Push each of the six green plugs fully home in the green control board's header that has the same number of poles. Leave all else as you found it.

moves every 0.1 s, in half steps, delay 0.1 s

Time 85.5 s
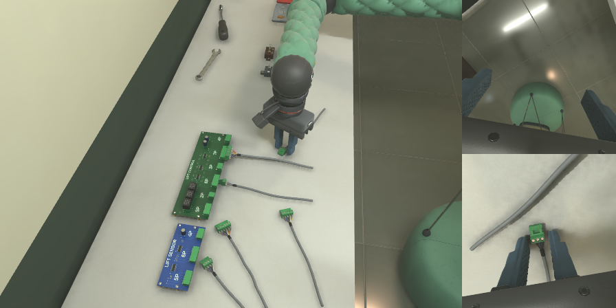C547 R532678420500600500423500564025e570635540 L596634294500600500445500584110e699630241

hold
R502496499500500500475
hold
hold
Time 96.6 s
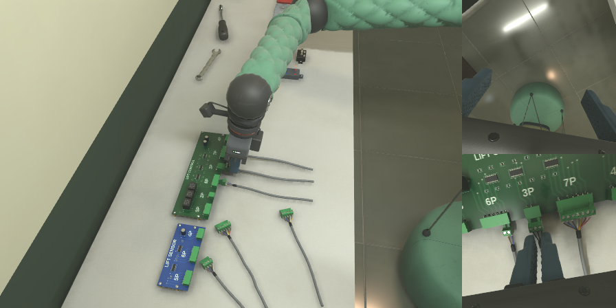C547 R500675403485599502521501598007e558637517 L596634294500600500445500584110e699630241

R494498502
R491498505
R487500506
R484500508
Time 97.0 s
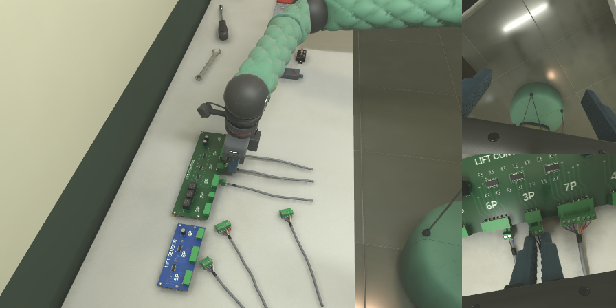C547 R499675403486599502520501598007e558637517 L597634294500600500445500584110e699630241

R480500509
R482502508
R484502508
hold
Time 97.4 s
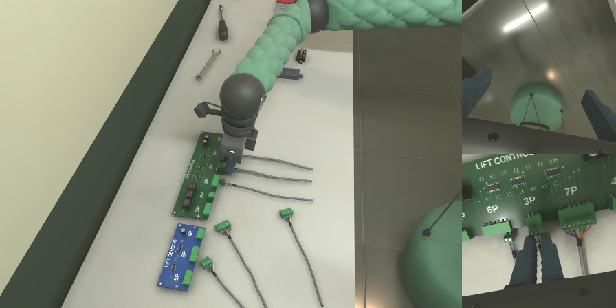C547 R498675404487599502520501598007e558637516 L597634294500600500445500584110e699630241

hold
R497498503
R508494497
R513482496
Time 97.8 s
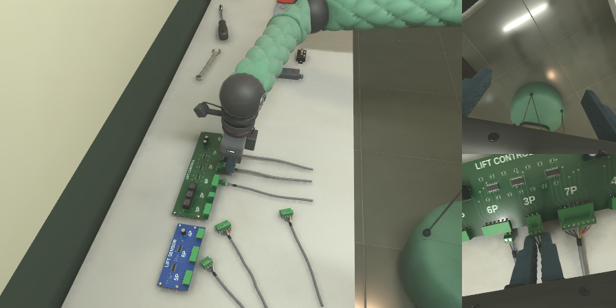C547 R498675403487599502521501598007e558637516 L596634294500600500445500584110e698630241

R513468494501500502500
R505460477497506492500
R496466457496510480517 L506496498
R490482453495510479500 L502498499
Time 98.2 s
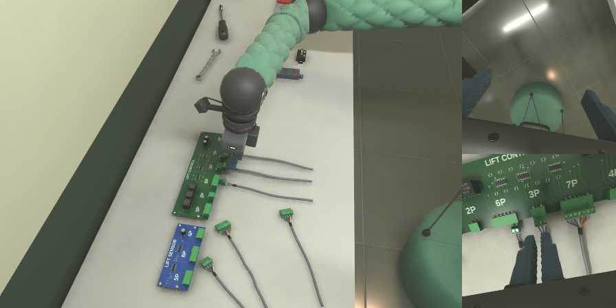C547 R499669400490600501523501597007e557636515 L597633294500600500445500584110e699630241

R490498465497508484500
R496500482
R501496496499500498500
hold
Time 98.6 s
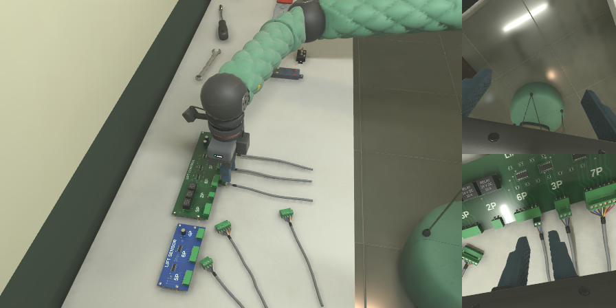C547 R497669394500600500528500596024e554636505 L596634294500600500445500584110e698630241

hold
hold
hold
R502496499
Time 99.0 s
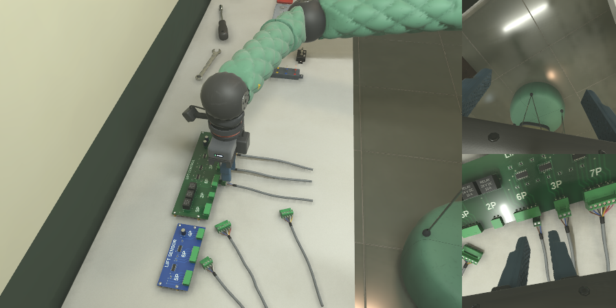C547 R497669394500600500527500596024e554636505 L596634294500600500445500584110e699630241

hold
hold
R501506502500500500496 L504498499
R497518503 L504498499
R496532501501502502500
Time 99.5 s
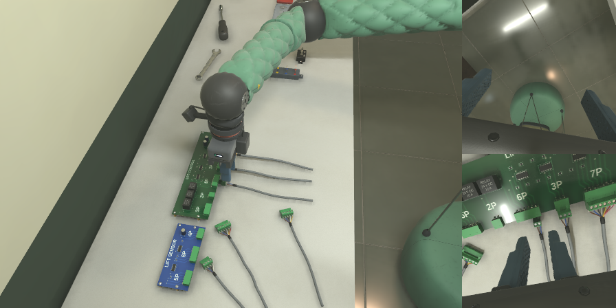C547 R497669394501600500527500596024e554637505 L596634294500600500445500584110e698630241

R498540501
R500532500
R501516502
R502504499
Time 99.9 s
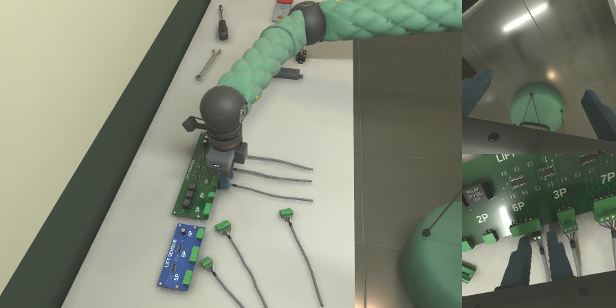C547 R496677395500600500528500596020e555639506 L596634294500600500445500584110e699630241

R504500499
hold
R502496499500500500480
R503496501
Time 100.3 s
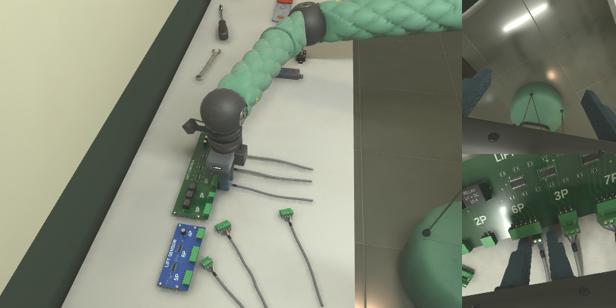C547 R496678395500600500528500596020e555640506 L596634294500600500445500584110e699630241

hold
hold
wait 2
R508496497
R513492496
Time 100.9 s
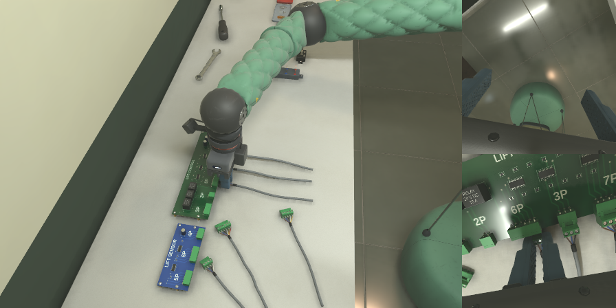C547 R496678395500600500528500596009e555640506 L596634294500600500445500584110e699630241

R513476496
R513458489500498500500
R519450462500494500500
R523456435500490500500
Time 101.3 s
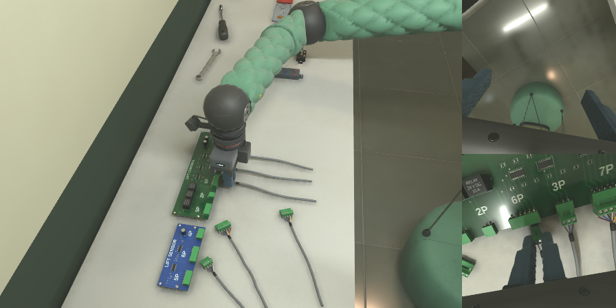C547 R498674394500600500528500596009e555638506 L596634294500600500445500584110e699630241

R507496439500490500500
R488532458500492500500
R476534485
R477510501
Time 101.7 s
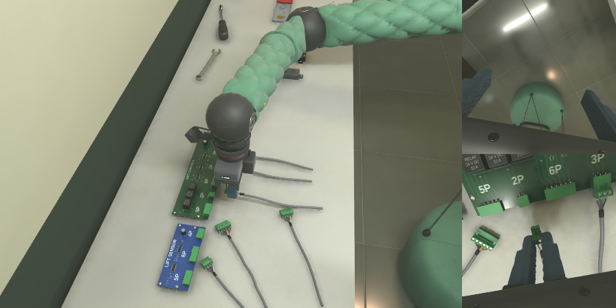C547 R499673382500600500521500598009e552639496 L596634294500600500445500584110e698630241

R489496504
L504496501
R502496499
hold
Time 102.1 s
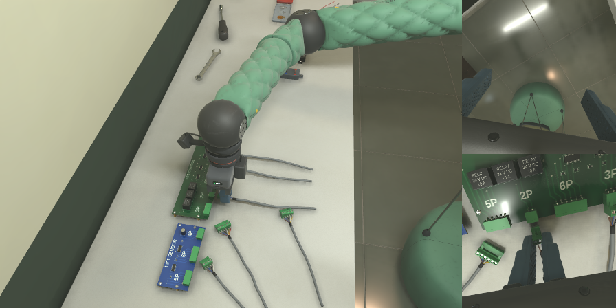C547 R495675382500600500521500598009e552639495 L597633294500600500445500584110e699630241

hold
R500496500
R496494501501498497500
R494494500
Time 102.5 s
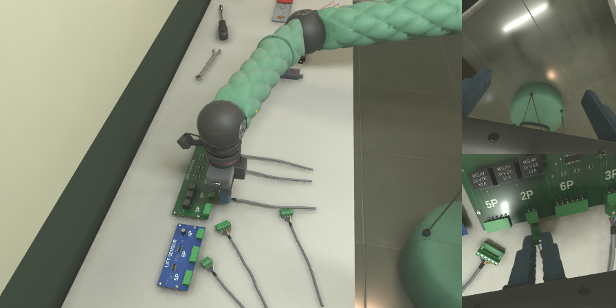C547 R495675382500600500521500598009e552639494 L596634294500600500445500584110e698630241

R494496500500500500500
R494498502
R494496502
hold
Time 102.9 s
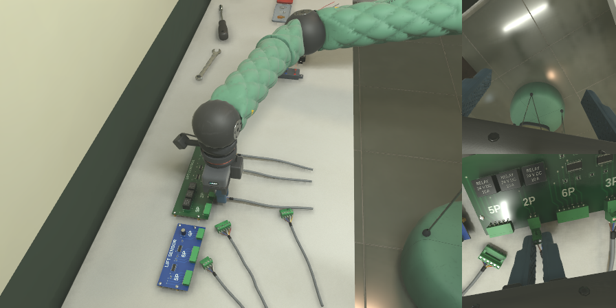C547 R494675383501600500520500598009e552639494 L596634294500600500445500584110e698630241

hold
hold
R496498501
R492498503
R489500504
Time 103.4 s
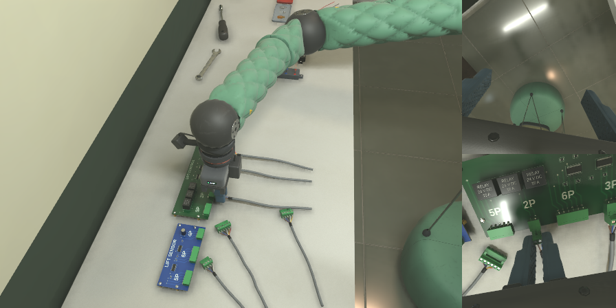C547 R493675383502600500520500598009e552639493 L596634294500600500445500584110e698630241

R487500504
R489500504
hold
hold
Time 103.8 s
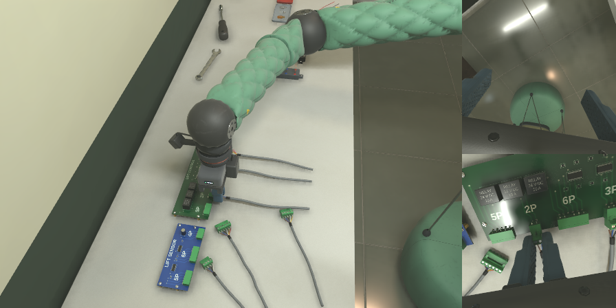C547 R492675383502600500520500598009e552639493 L596634294500600500445500584110e698630241

hold
R498498501
R500498500501500502510
R502496499501500502509
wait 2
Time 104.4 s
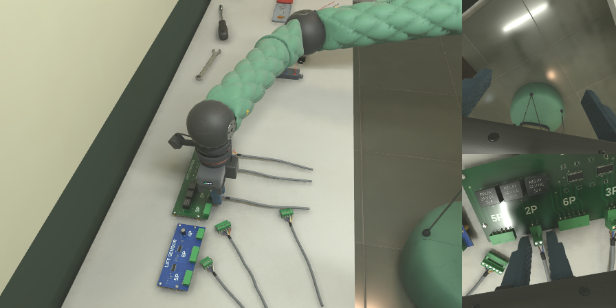C547 R491675383502600500520499598019e551638493 L596634294500600500445500584110e698630241

R504492501
R504480499
R506468494500504500500
R509462478500524500500
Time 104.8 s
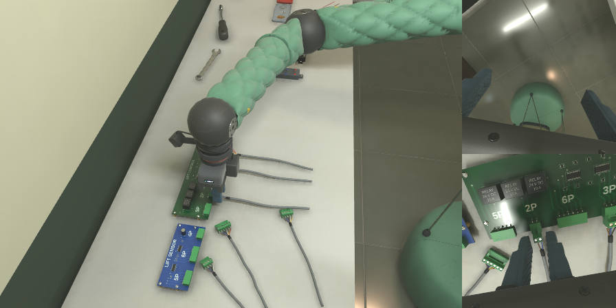C547 R492673383501600500521499598018e551638493 L596634294500600500445500584110e699630241

R513468462500546500526
R513476449501560502500
R511488444501568502500
R511496444501570502500
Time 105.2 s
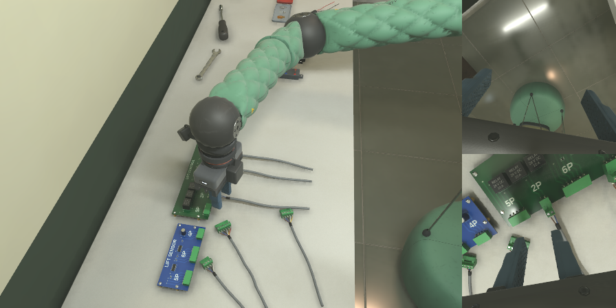C547 R494668374501600500552499585041e550637487 L596634294500600500445500584110e698630241

R511500446501568502500
R511502452501558502500
R509502463500546500500
R506498479500526500500
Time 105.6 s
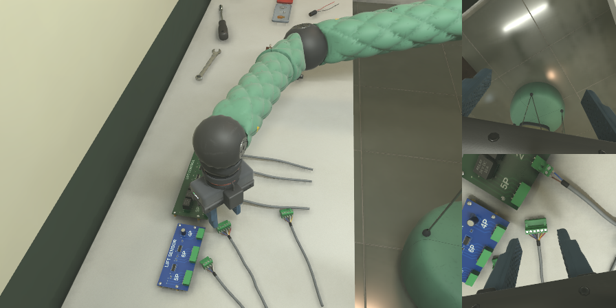C547 R495669364500600501585500553044e549639476 L596634294500600500445500584110e698630241

hold
hold
hold
R501508504498500501496
R500520506
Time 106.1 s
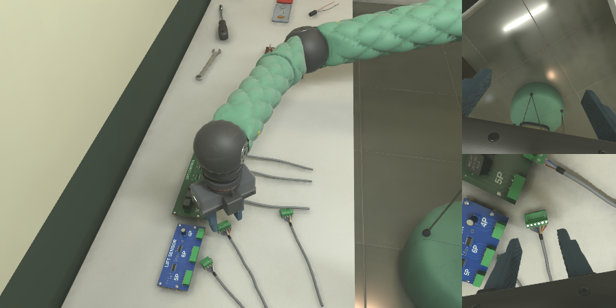C547 R495669362500600501588499547044e549639474 L597634294500600500445500584110e699630241

R498534507
R499540504
R501534504
R501520502
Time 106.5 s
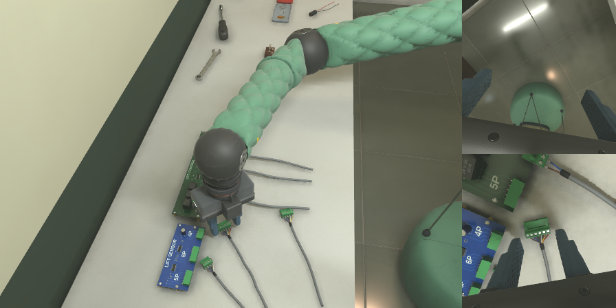C547 R495675363500600500588500547040e550642475 L596634294500600500445500584110e698630241

hold
hold
R503496501499500503460
hold
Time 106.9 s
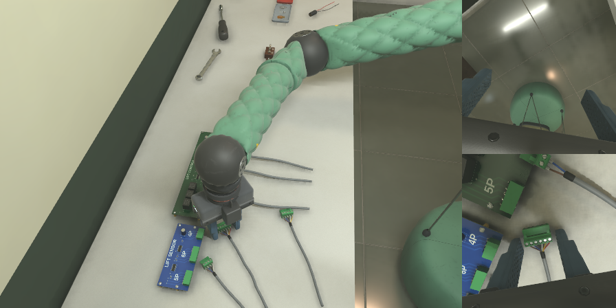C547 R495678363500600500588500547040e551643476 L596634294500600500445500584110e698630241

R503496501500500500500
hold
hold
hold
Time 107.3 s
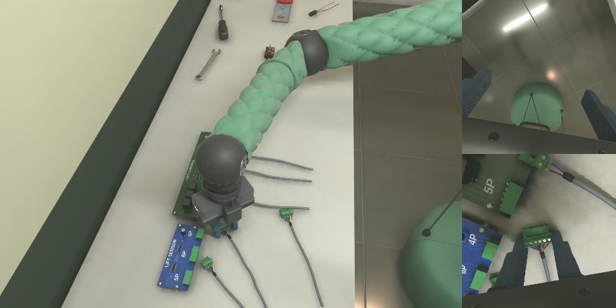C547 R495678363500600499588500547030e551643476 L596634294500600500445500584110e698630241

R502482499
R503466501500496500500
R507454508500482500500e498494488
R510454518500470500500e497490499
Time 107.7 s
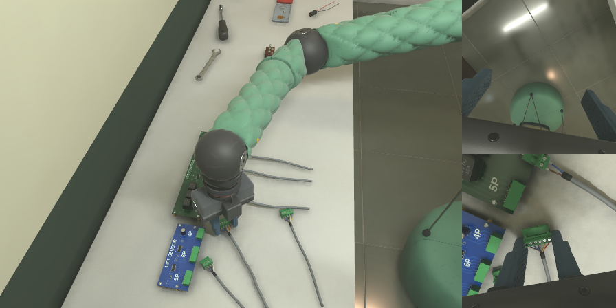C547 R495674364500600499587500549030e550642476 L596634294500600500445500584110e698630241

R512462530500464500500
R515472539500462500500
R518484549500462500500
R517492551500462500500
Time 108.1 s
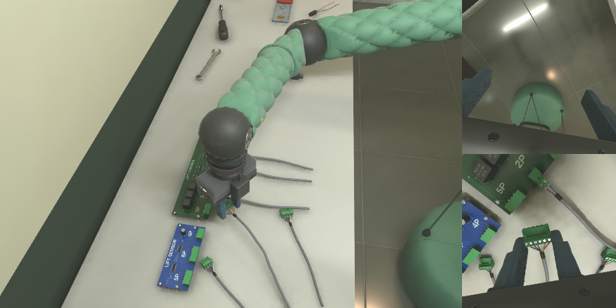C547 R497668370499600499571501570030e550639482 L596634294500600500445500584110e698630241

R517498551501462497500
R519500551501462497500
R518502549500462500500
R517504549500462500500
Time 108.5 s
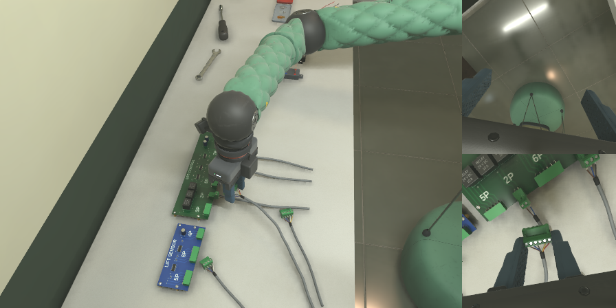C547 R501668381500600500550500587030e551638493 L596634294500600500445500584110e699630241

R514508548500462500500
R508516544500464500500
R494526532502474499500
R480532515501486497500
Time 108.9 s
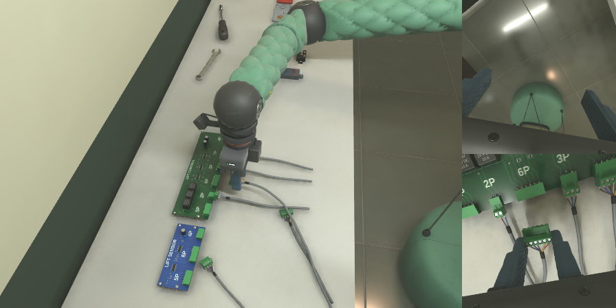C547 R503671391500600500525500597030e554638504 L596634294500600500445500584110e698630241

R475522506500494500500
R479506505 L504498499
hold
R499494503
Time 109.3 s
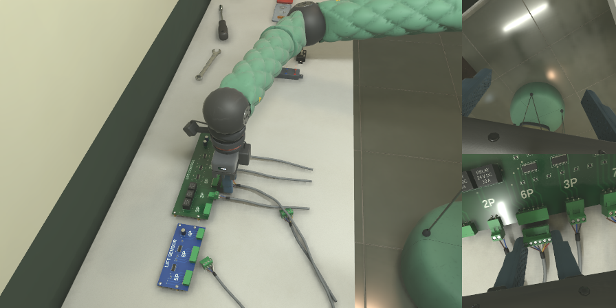C547 R497676392501600500521500598030e554639504 L596634294500600500445500584110e699630241

hold
R502496499 L502498499
hold
hold
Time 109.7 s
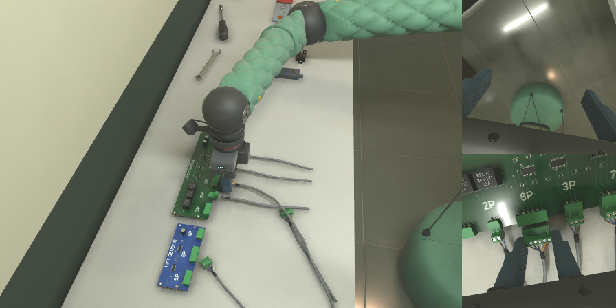C547 R497675392500600500521500598030e554638504 L596634294500600500445500584110e699630241

R504496499
R503496497
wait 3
R501494502
R497494503499500498500
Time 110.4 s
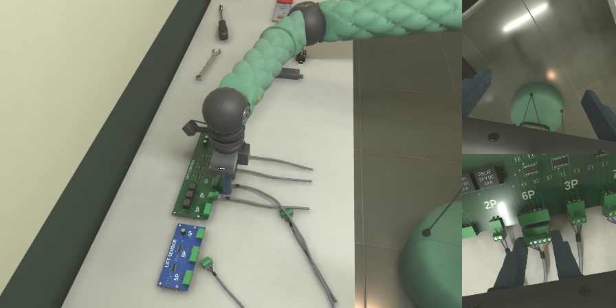C547 R497676392500600500521500598030e554639504 L596634294500600500445500584110e699630241

R495496504
R494496502
R494496502
R494496502
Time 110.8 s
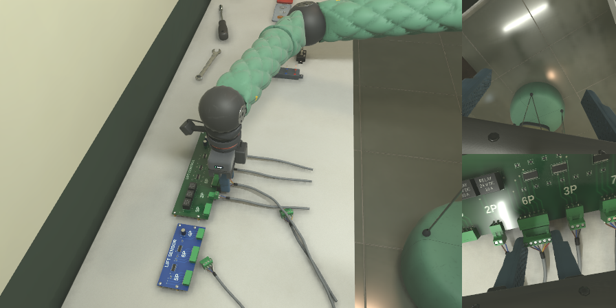C547 R496675393501600499521500598030e554638504 L596634294500600500445500584110e699630241

R496496501501500502500
hold
hold
R496498501
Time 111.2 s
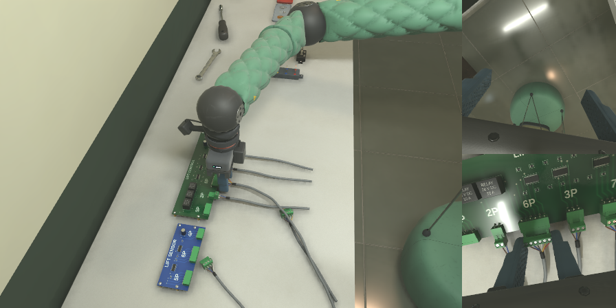C547 R495675393502600500520500598030e554638504 L597634294500600500445500584110e699630241

R492498503501500502510
R495498504501500502508
hold
R502498499
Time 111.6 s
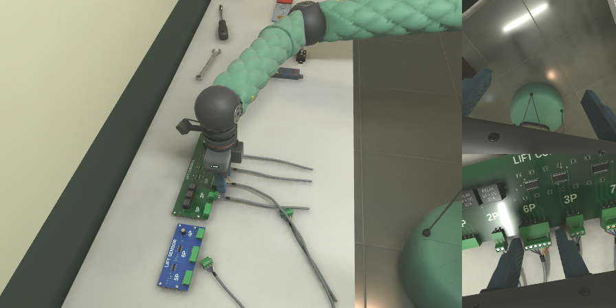C547 R494676393501600500520500598038e554638504 L596634294500600500445500584110e698630241

R504494499501500502500
R515490495503500514500
R523488494506500523500
R523490494506500523500
